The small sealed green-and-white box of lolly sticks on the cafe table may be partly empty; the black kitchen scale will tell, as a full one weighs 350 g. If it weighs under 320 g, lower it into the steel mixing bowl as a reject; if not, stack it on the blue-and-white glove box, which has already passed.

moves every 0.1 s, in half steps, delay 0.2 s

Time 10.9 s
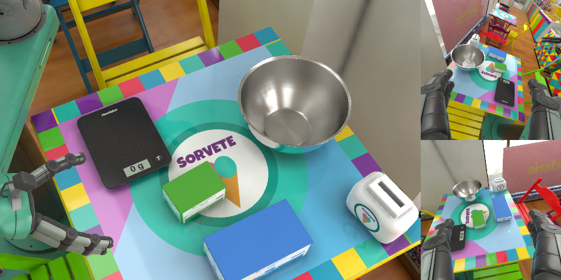C558 R457675332578554532534505406126t500425646i512574647m488574647e347615330 L476656481540555427424476440126t500575645i512426647m488426647e386607542

hold
R503506505499500502500t500506500i500494500m500494500
R508518512498498503500t500512500i500489500m500489500
R517532521496496505500t500511500i500489500m500489500
R526546528495494506500t500505501i500496501m500496501
R531558538494494511500t500497500i500500499m500500499
R536568544493494512500t500499499i500499499m500499499
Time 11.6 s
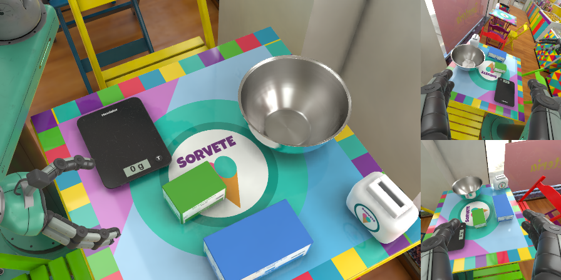C558 R460680335576556532536504407109t500437646i512562647m488562647e350615329 L476656481540555427424476440126t500575645i512426647m488426647e386607542

R538574548491492511500t500502499i500498499m500498499
R538578551490490513500t500505501i500497501m500497501
R538578551492492514500t500515502i500489502m500489502
R541576548492492514500t500501500i500501500m500501500
R540576550490492513500i500503499m500503499
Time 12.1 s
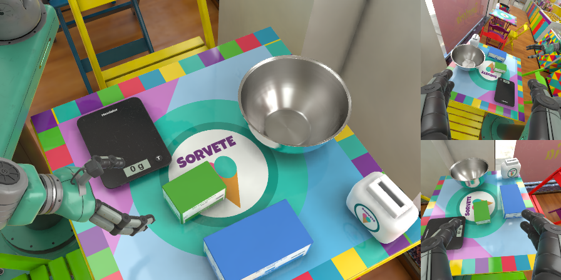C558 R470700348567566534543502410105t500438646i512560647m488560647e369617326 L476656481540555427424476440126t500575645i512426647m488426647e386607542

R541576548490494513500
R540574550490492513500t500497499
R538568546491492511500
R533564542491494511500
R531554535493496509500
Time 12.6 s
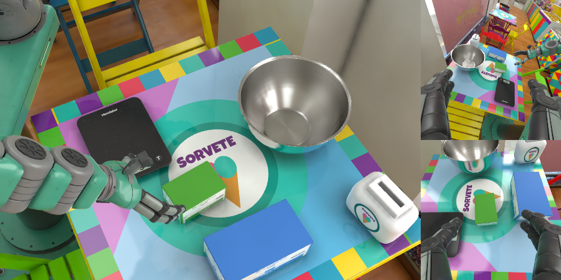C558 R481721361555576533551501414105t500438646i512561647m488561647e397621327 L476656481540555427424476440126t500575645i512426647m488426647e386607542

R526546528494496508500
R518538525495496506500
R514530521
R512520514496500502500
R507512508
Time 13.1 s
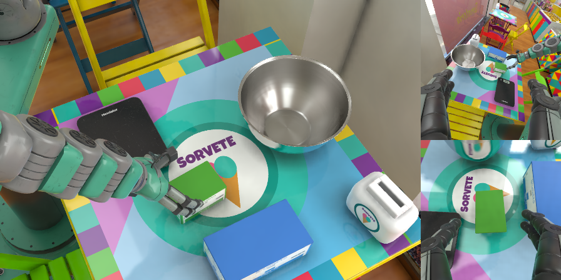C558 R488734370547582532555501416106t500438646i512561647m488561647e418626333 L476656481540555427424476440126t500575645i512426647m488426647e386607542

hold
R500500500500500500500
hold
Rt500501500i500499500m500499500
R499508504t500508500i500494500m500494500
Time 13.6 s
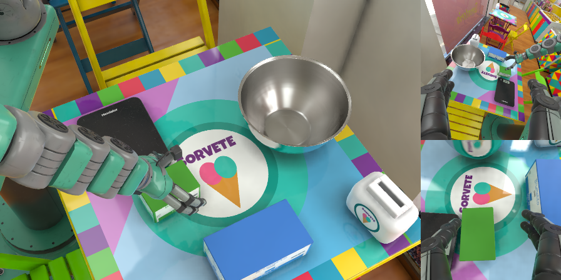C558 R489737371547583531555500416106t500438646i512561647m488561647e422628335 L476656481540555427424476440126t500575645i512426647m488426647e386607542

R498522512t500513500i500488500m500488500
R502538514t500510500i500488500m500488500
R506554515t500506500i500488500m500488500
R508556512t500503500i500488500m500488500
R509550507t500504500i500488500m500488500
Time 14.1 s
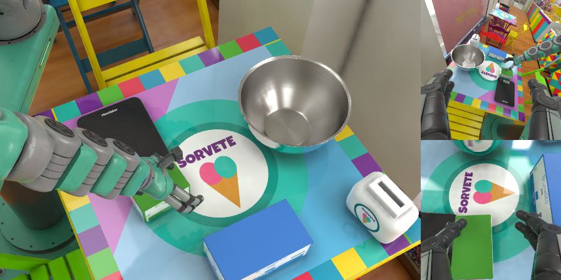C558 R489743374547583531555500417083t500450646i512549647m488549647e425631334 L476656481540555427424476440126t500575645i512426647m488426647e386607542

R502504501500500500500t500497500i500507500m500507500
hold
hold
hold
Rt500498500
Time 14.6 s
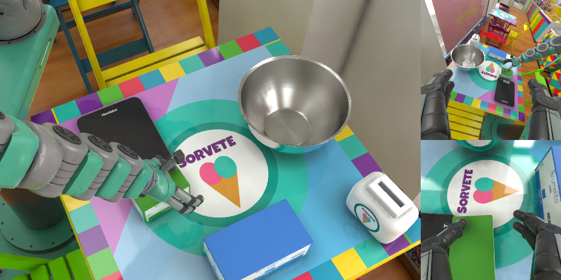C558 R489746374546583532555501417080t500450646i512547647m488547647e428636333 L476656481540555427424476440126t500575645i512426647m488426647e386607542

R500496500t500496500i500503500m500503500
R497482500498500503500t500489499i500508500m500508500
R490466500494500508500t500490500i500510500m500510500
R473456496490500513500t500494500
R454458497488500516500
R443470495489500517500
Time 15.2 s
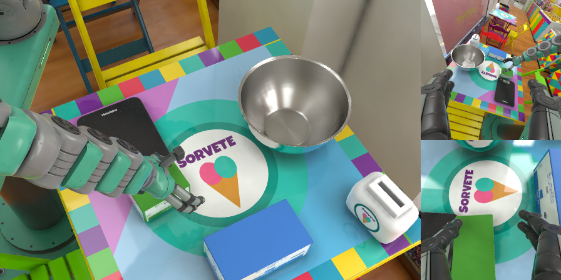C558 R489742374544585530555500416101t500439645i512557647m488557647e427630338 L476656481540555427424476440126t500575645i512426647m488426647e386607542

R440482495490500515500
R445494495492500514500
R457498496494500511500
R467500497495500509500
R477500497
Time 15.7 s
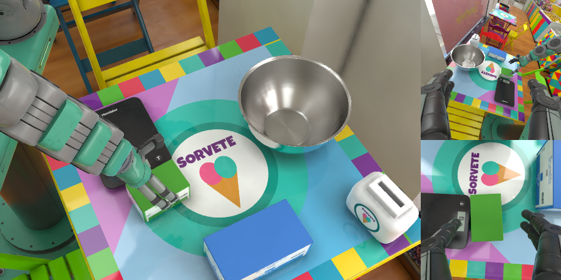C558 R474735373533592520555499416106t500438645i512561647m488561647e420616353 L476656481540555427424476440126t500575645i512426647m488426647e386607542

R488502498499500504500
hold
hold
hold
R503514505t500506500i500496500m500496500
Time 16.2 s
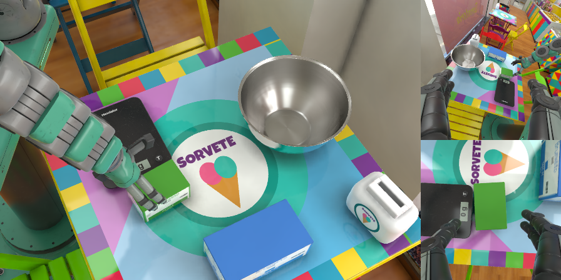C558 R469735372529594518555499416106t500438645i512561647m488561647e418614357 L476656481540555427424476440126t500575645i512426647m488426647e386607542

R511530509t500512500i500491500m500491500
R516548512t500513500i500488500m500488500
R520556513t500508500i500488500m500488500
R518554512t500504500i500488500m500488500
R514548511t500503500i500488500m500488500
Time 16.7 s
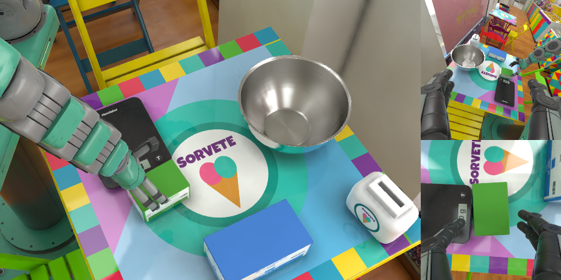C558 R471741374528594519555500416088t500448646i512553647m488553647e424619355 L476656481540555427424476440126t500575645i512426647m488426647e386607542

R514538508t500505500i500493500m500501500
R511528506t500501500i500497500m500499500
R505516504t500513500i500490499m500491499
R502506501t500523498i500482498m500481498
Rt500525498i500480498m500480498
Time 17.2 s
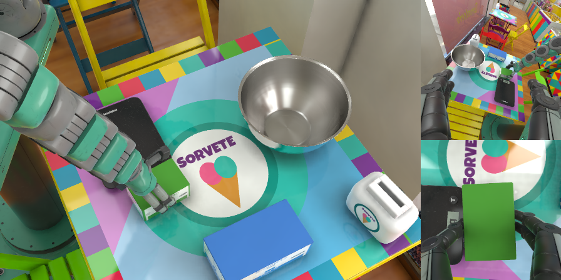C558 R475753376529594518555500416077t500450645i512544647m488545647e434628354 L476656481540555427424476440126t500575645i512426647m488426647e386607542

Rt500529496i500475497m500476497
hold
Ri500476496
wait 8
Re498504493
R502498501
R503484502
R506468502500502500500e481476505
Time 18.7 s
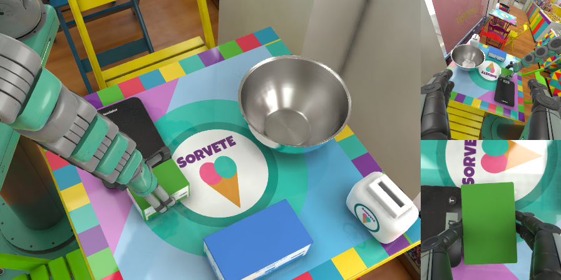C558 R475753376529594518555500416073t500452645i512542646m488542646e435629353 L476656481540555427424476440126t500575645i512426647m488426647e386607542

R511456506500510500500e478466518
R516454512500520500500
R519460521500530500500
R516466528501534498500
R509474533501536498500
